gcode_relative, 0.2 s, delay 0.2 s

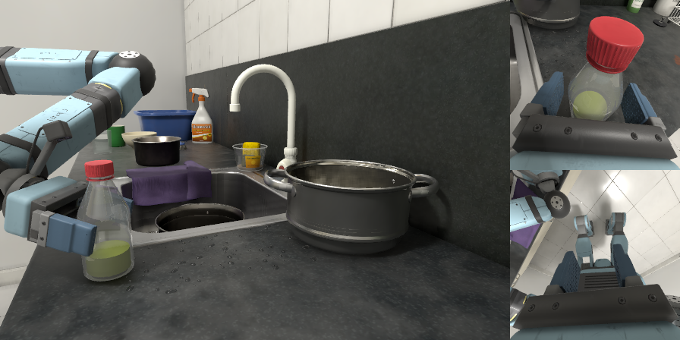R 432 26 511, 0 0 -100, 10 -99 0, 50. L 621 183 229, 93 25 -27, 26 -97 -1, 84. Camera 953 -129 395, -35 91 -22, 93 36 0

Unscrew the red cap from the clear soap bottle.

T1 G91 G1 X0.0 Y0.0 Z0.0 A0.1 B0.0 C-5.2 S50.2
T2 G91 G1 X0.3 Y-0.1 Z-2.0 A0.1 B-0.3 C0.0 S84.5
